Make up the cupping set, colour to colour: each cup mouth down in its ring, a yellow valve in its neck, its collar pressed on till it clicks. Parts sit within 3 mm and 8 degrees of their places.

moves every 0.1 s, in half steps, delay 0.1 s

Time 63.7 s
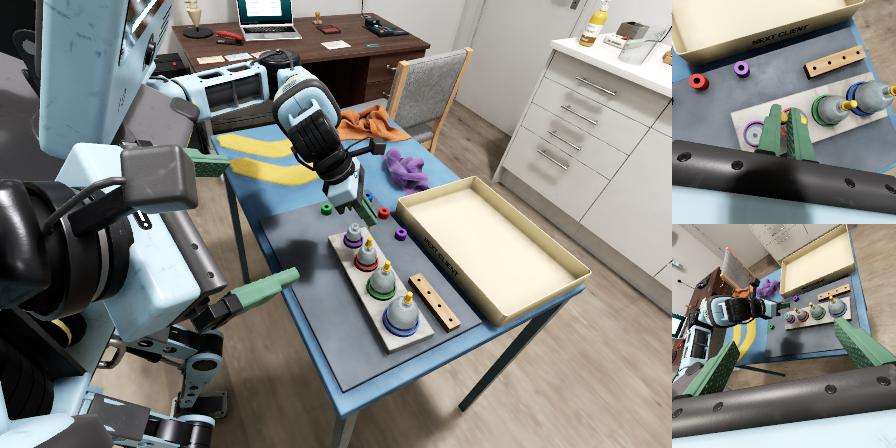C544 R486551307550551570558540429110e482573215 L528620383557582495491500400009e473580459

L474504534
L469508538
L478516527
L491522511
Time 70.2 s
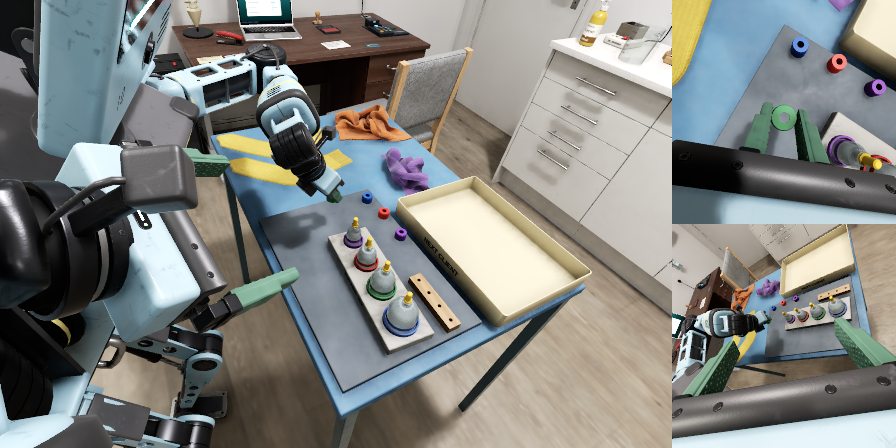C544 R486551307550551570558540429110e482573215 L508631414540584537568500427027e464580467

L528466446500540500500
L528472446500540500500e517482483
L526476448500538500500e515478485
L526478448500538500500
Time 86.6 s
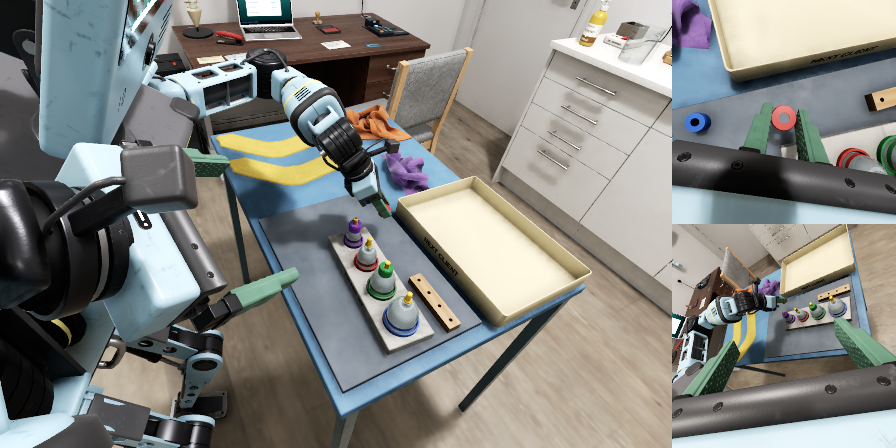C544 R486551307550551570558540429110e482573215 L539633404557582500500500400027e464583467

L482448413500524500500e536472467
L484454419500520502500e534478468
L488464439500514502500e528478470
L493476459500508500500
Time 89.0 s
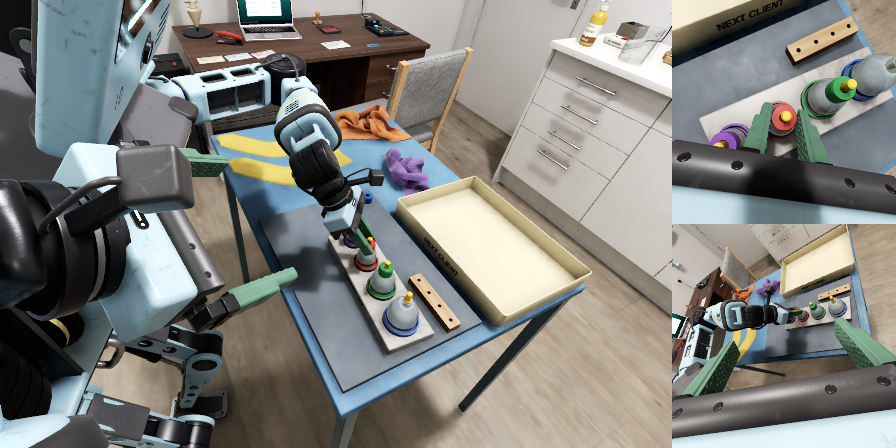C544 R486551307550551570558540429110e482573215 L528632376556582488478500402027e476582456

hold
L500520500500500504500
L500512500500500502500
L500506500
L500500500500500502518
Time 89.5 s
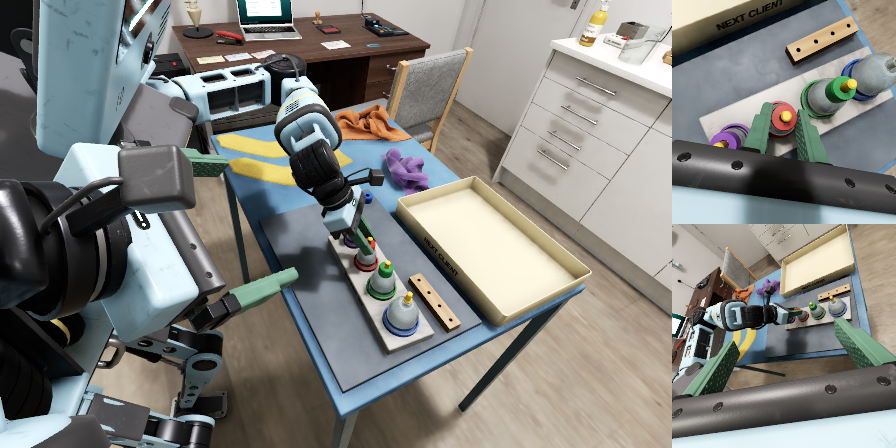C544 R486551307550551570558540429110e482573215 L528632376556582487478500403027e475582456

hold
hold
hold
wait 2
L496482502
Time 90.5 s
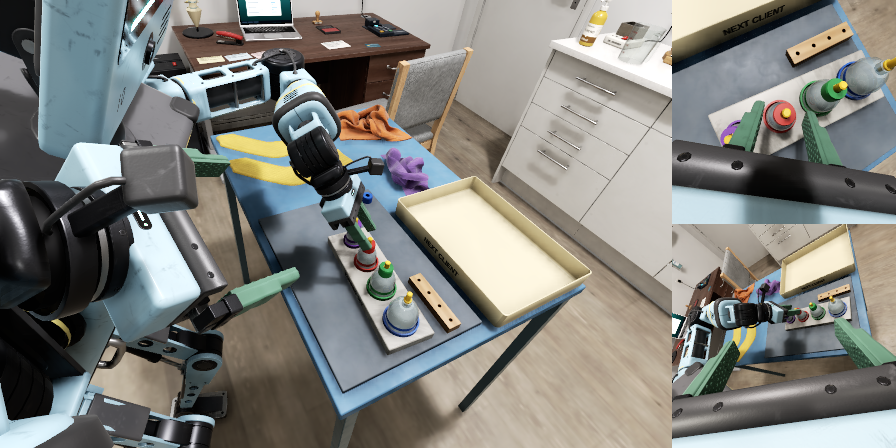C544 R486551307550551570558540429110e482573215 L526625377555583488478500402045e474579457

L495476566500488500500
L498494586500482500500e447492544
L501508600500476498503
L504522609500472498500
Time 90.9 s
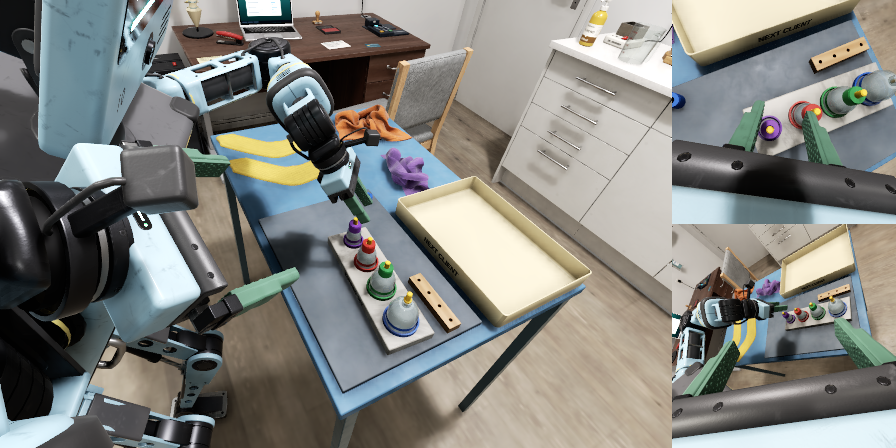C544 R486551307550551570558540429110e482573215 L525619391556582492487500401045e465576466

L506532613500470500500
L508536613500468500500
L506540609500470498500e446514526
L505546599502474498500e452512523
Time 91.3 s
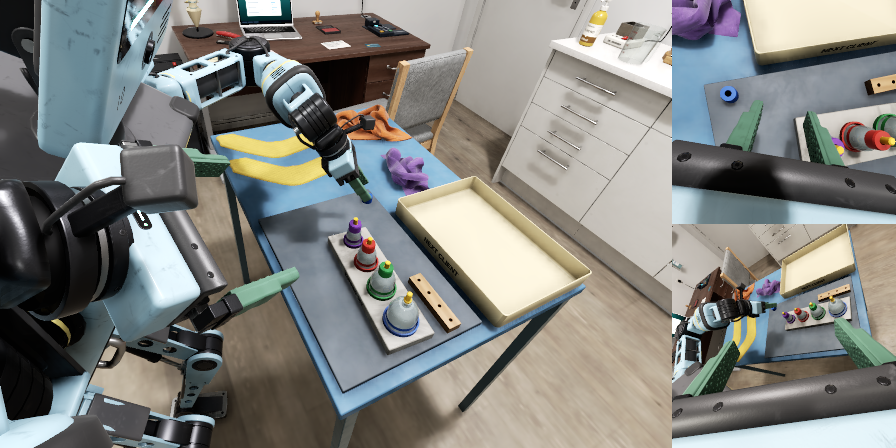C544 R486551307550551570558540429110e482573214 L526625415557582505510499400048e451580475

L504550584502478500503e465514516
L502550554500486500500
L502540528500492500500
L499524510500496500500
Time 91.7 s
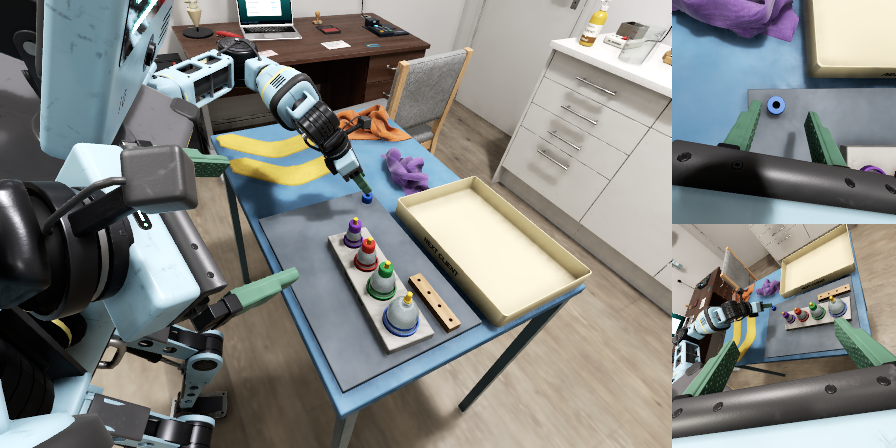C544 R486551307550551570558540429110e482573215 L527636433556582514525500403051e443583479

L500506502
hold
hold
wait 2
L510508501
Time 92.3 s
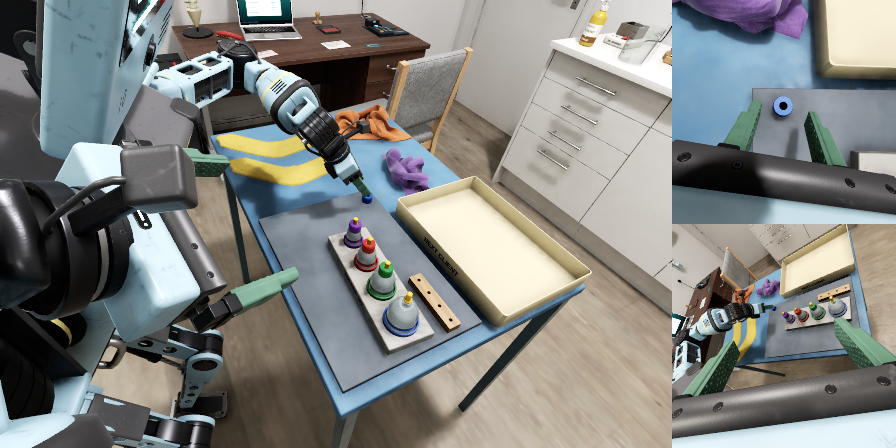C544 R486551307550551570558540429110e482573215 L527639434556582515527500404051e443584479

L518520505
L520532507
L518540505
L510536503
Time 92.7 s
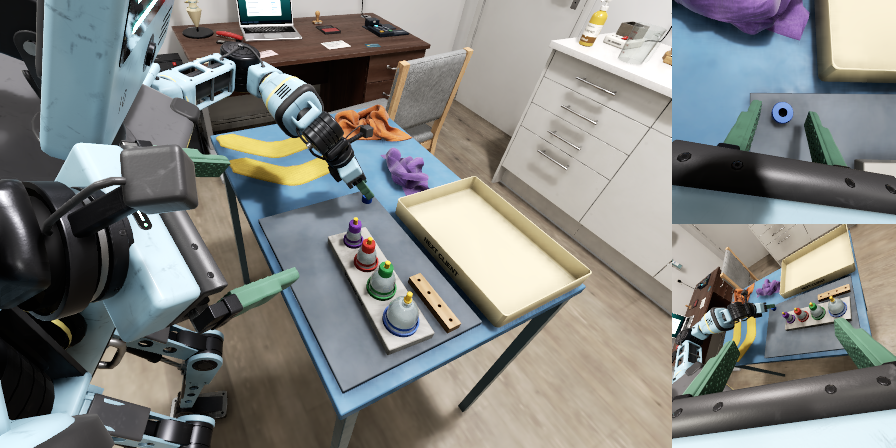C544 R486551307550551570558540429110e482573215 L530643435556582515527500404051e445586478

L504526500
L500514500
hold
hold
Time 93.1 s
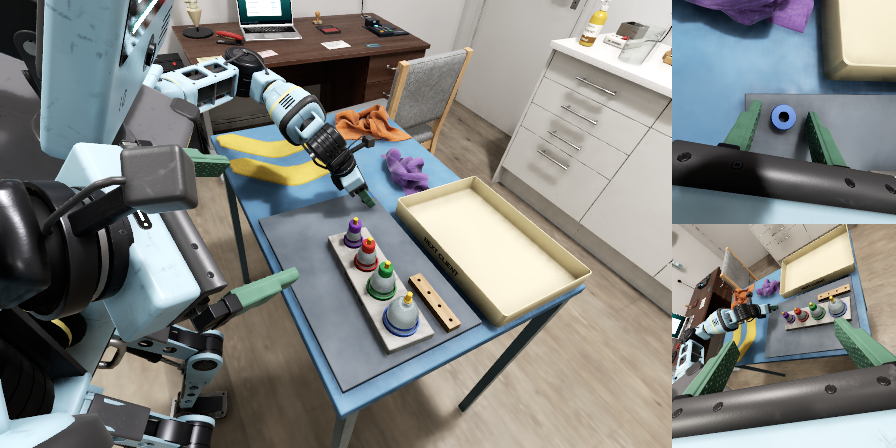C544 R486551307550551570558540429110e482573215 L532649435556582515527500404051e446588478

L500500500500500500460
L500500500500500500460
L500500500500500500460
L500500500500500500466
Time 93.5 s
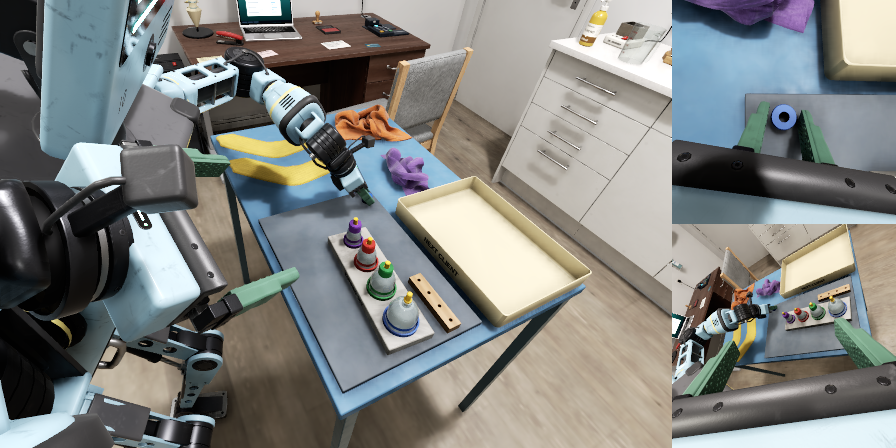C544 R486551307550551570558540429110e482573215 L532649435556582515527500404028e446588478

hold
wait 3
L500486498
L501470490500502500500
L504458466500506500500e517482493
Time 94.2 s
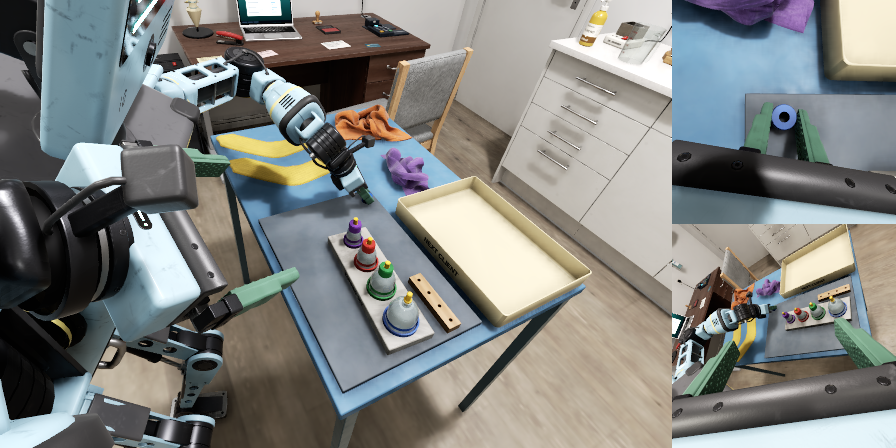C544 R486551307550551570558540429110e482573215 L532648435556582515527500404026e446588478

L506454438500512500500e533482484
L508456418500516500500e544484479
L511460407500520500500e550486475
L511462401500524500500e554486470
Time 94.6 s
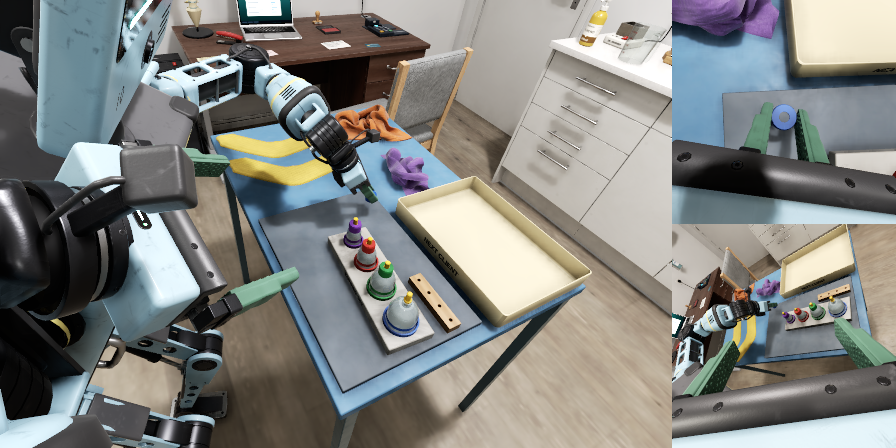C544 R486551307550551570558540429110e482573214 L533638423557582511519500402026e452584475

L509464400500526500500e557486462
L511464401500526500500e553484464
L511464401500528500500e551482462
L509464400500530500500e551482456
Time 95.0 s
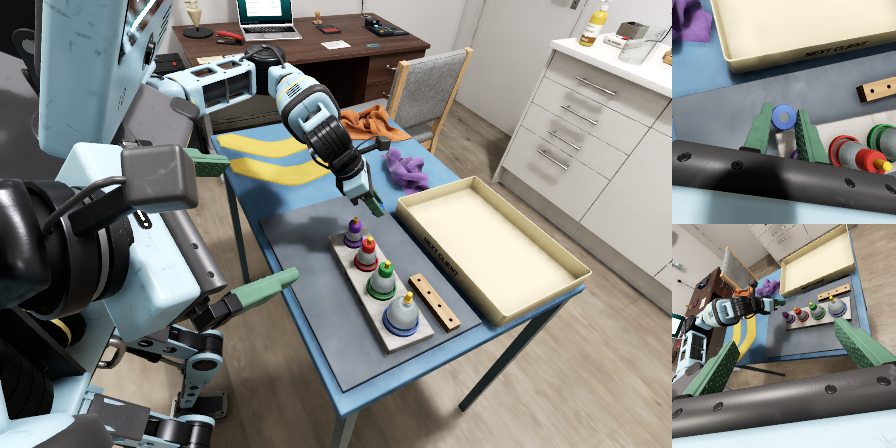C544 R486551307550551570558540429110e482573215 L535630402558581500500500400026e464581467

L509464400500530500500e549484453
L509464400500528500500e550480447
L509464400498526500500
L509464400498524500500
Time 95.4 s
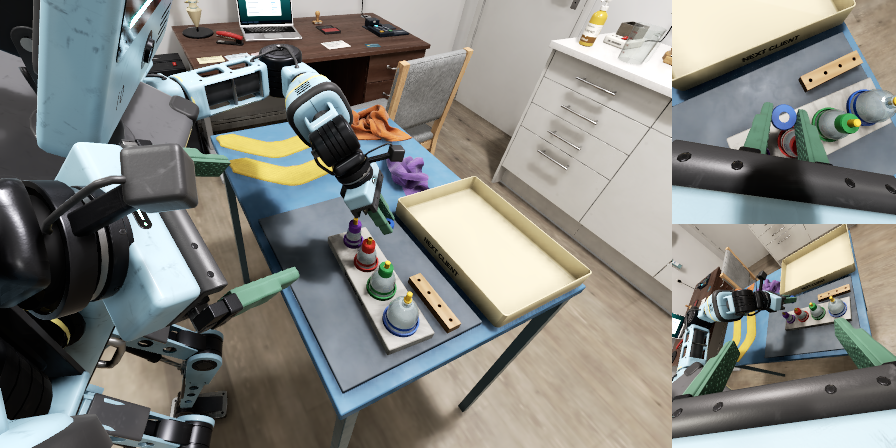C544 R486551307550551570558540429110e482573214 L537622380557582488479500402026e475577456

L509464402500524500500
L508472410500520500500
L508480420500514500500e532484444
L504496446500510500500
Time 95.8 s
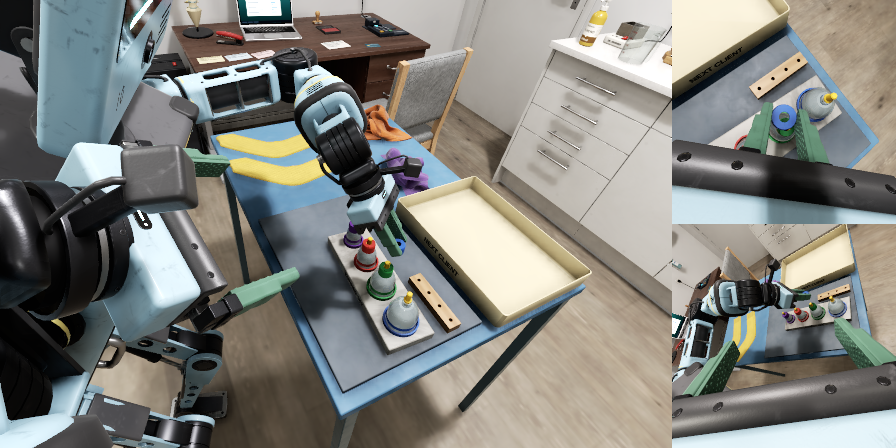C544 R486551307550551570558540429110e482573214 L538615359553582478462500407026e484574443

L502508470
L501510488
hold
hold
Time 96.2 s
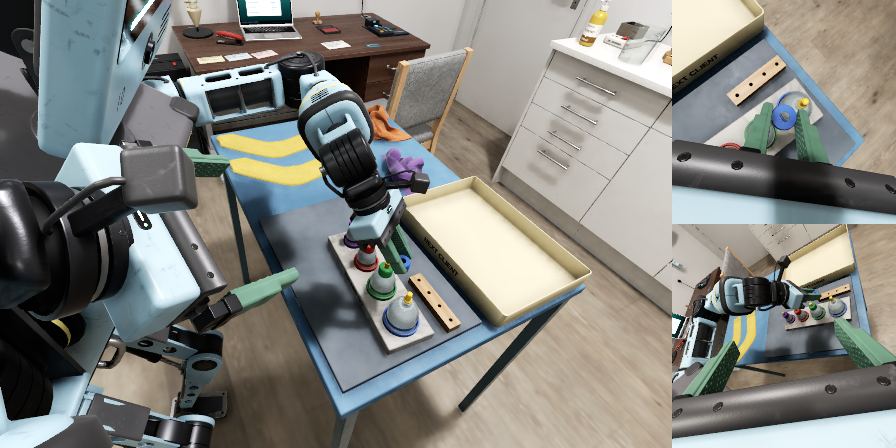C544 R486551307550551570558540429110e482573215 L539615350552582476458500409026e487573437

hold
L505500488
L512500475
L517502461
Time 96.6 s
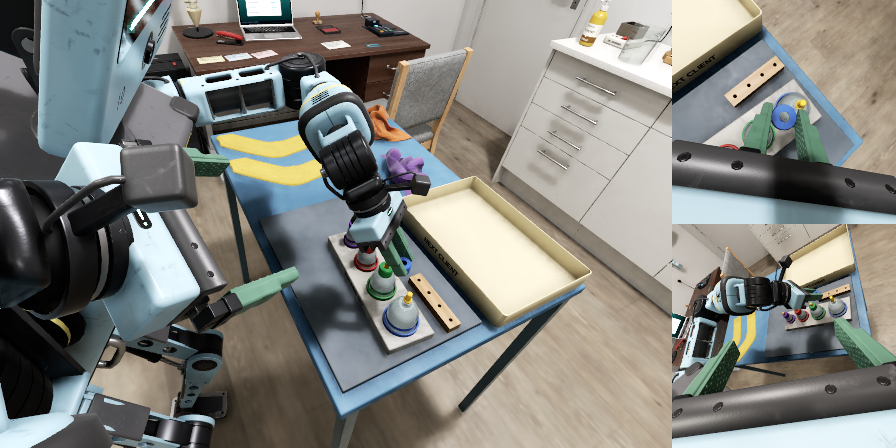C544 R486551307550551570558540429110e482573215 L540615349552582476458500409026e488573436

L517506455
L512514467
L505522482
L502528494
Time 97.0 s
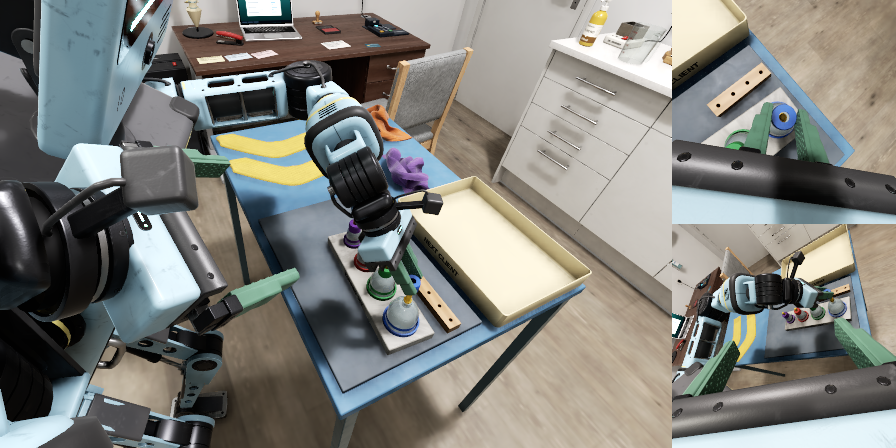C544 R486551307550551570558540429110e482573215 L543617341552582476458500409026e491574428

L500532498
L500534500
L500534500e500512502
L500532500
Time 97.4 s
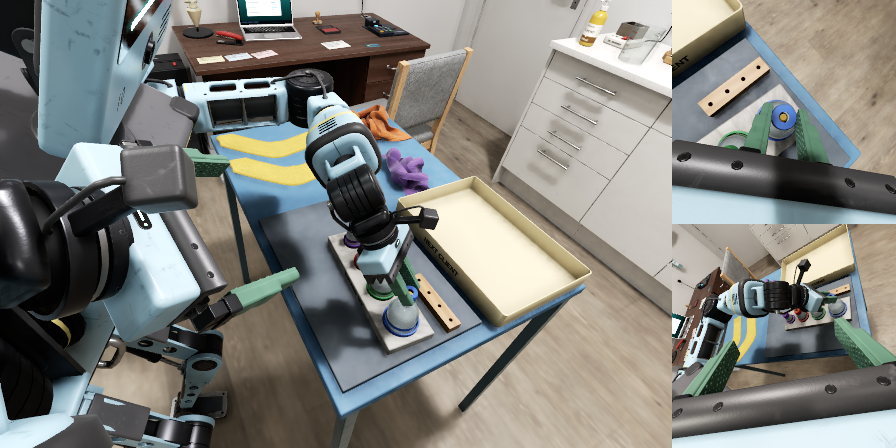C544 R486551307550551570558540429110e482573215 L543625340552582476458500409026e491578427

L500532500
L500532500502502502500
L498532500502502506500
L498532500
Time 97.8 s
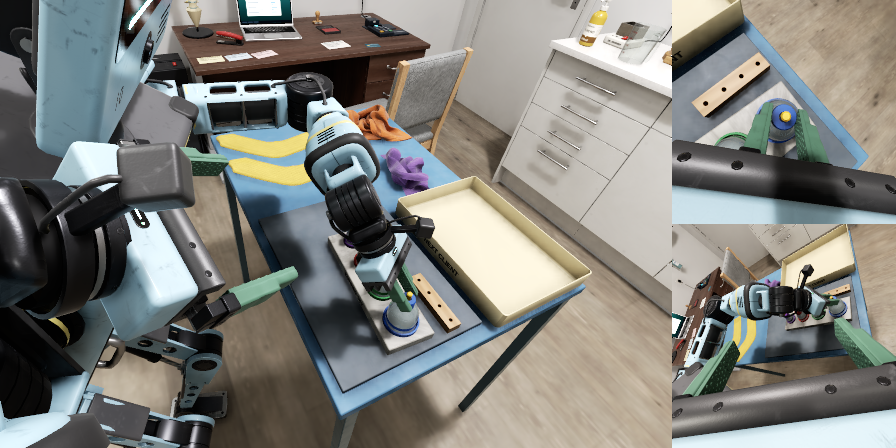C544 R486551307550551570558540429110e482573215 L543629341553581475458500409026e491580427

L498532500504500506500
hold
hold
L498524500502500504500
L498514500500500502500
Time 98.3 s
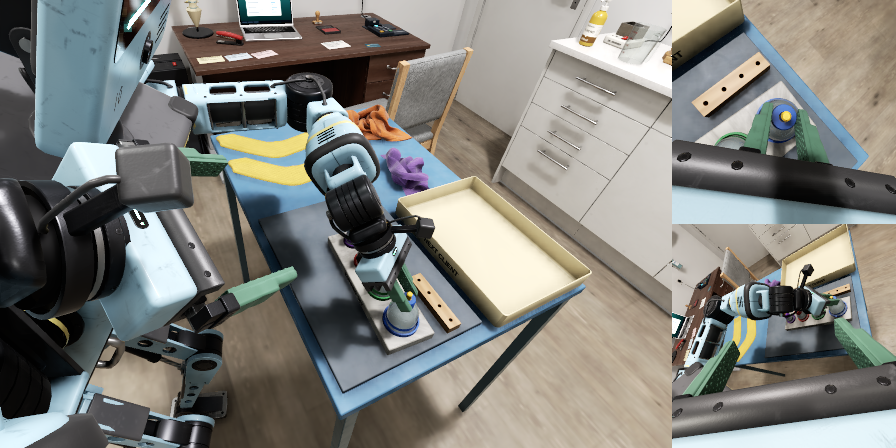C544 R486551307550551570558540429110e482573215 L543629341553581476458500409026e491581427

L498506500
L498500500500500502519
hold
L500498500500500500500
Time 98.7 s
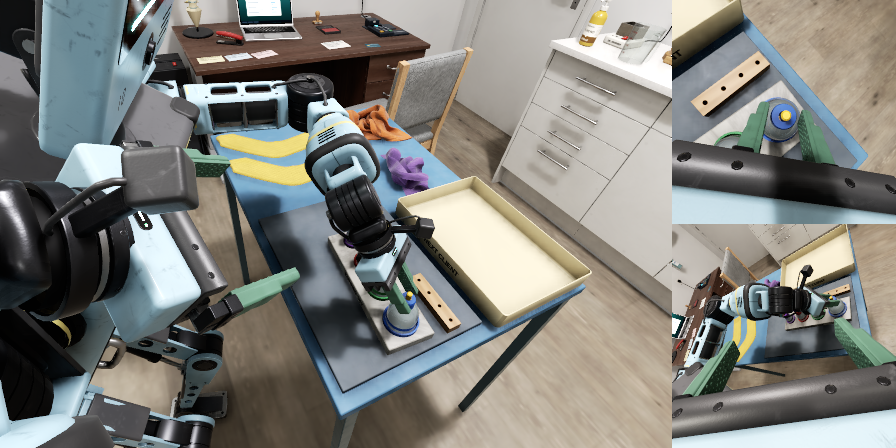C544 R486551307550551570558540429110e482573215 L543629341553581475458500409042e491581427

hold
hold
hold
L500480500
L496458502
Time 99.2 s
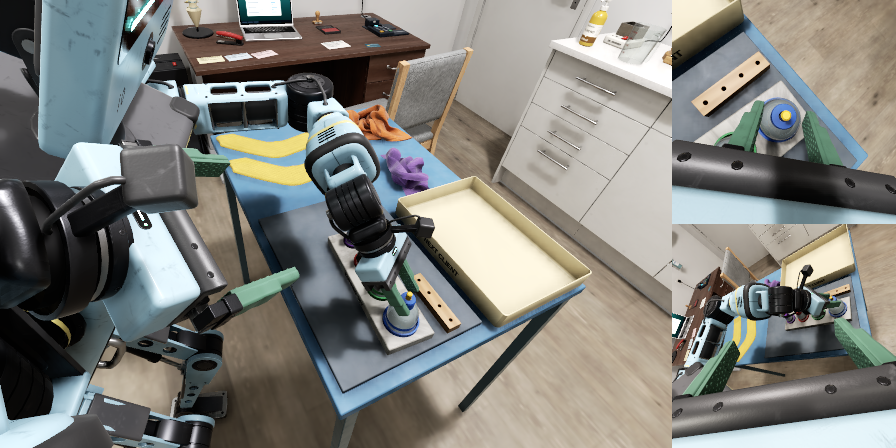C544 R486551307550551570558540429110e482573215 L543628341552582475458500409045e491581427

L479436511e493456514
L461422519500500500505
L444416526
L438424528500500500514
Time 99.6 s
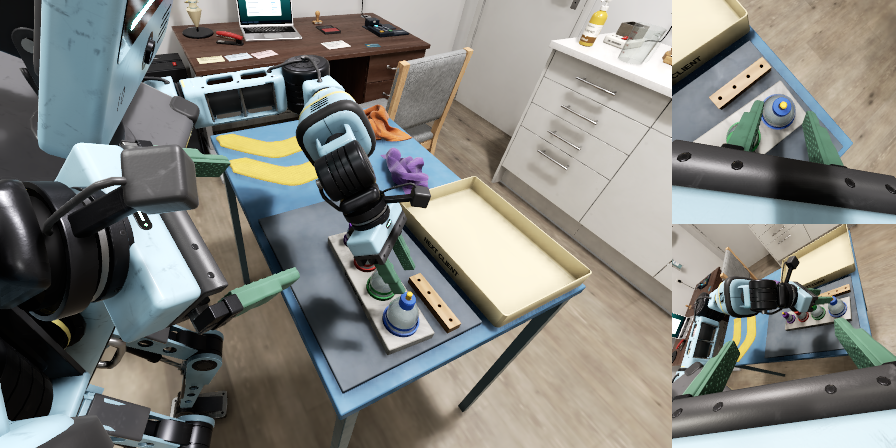C544 R486551307550551570558540429110e482573214 L537613343553581475458500409050e490573430

L450444523
L467464516
L483482507
hold
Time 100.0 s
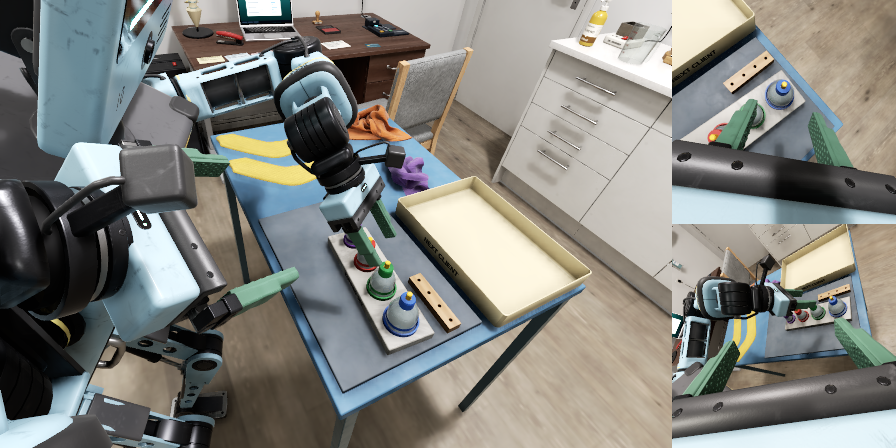C544 R486551307550551570558540429110e482573214 L527602348553581475458500409060e486566436

hold
hold
hold
hold
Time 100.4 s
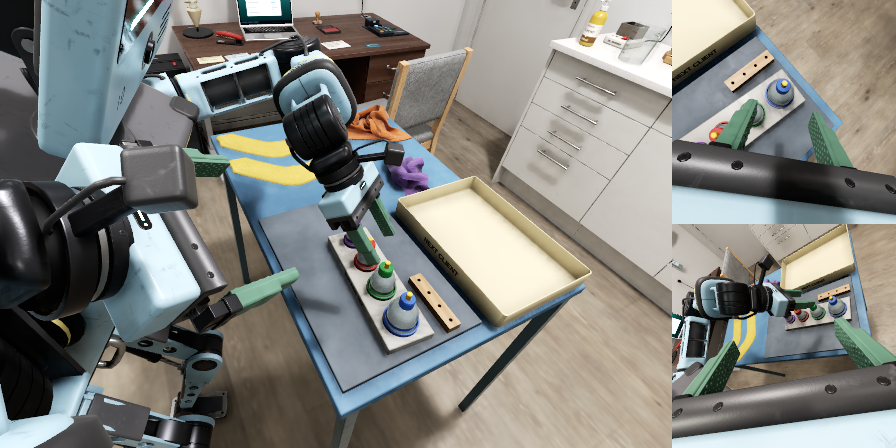C544 R486551307550551570558540429110e482573214 L527602348553581475458500409060e486565437

hold
hold
hold
hold
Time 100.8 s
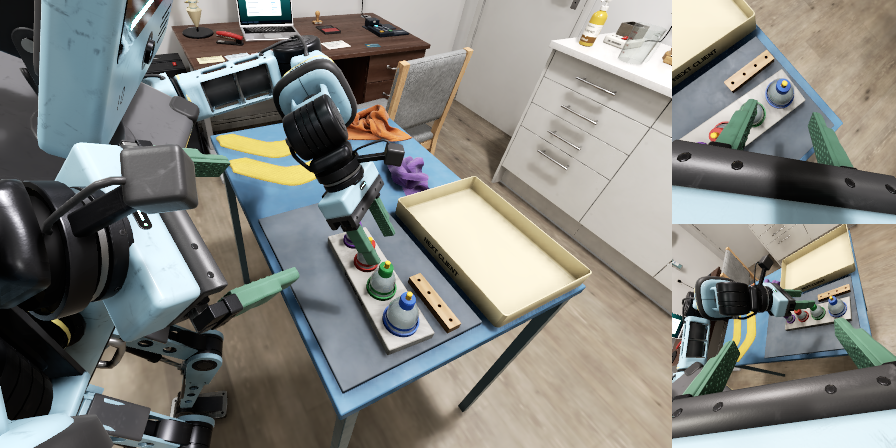C544 R486551307550551570558540429110e482573214 L527602348553581475458500409060e486565437

done
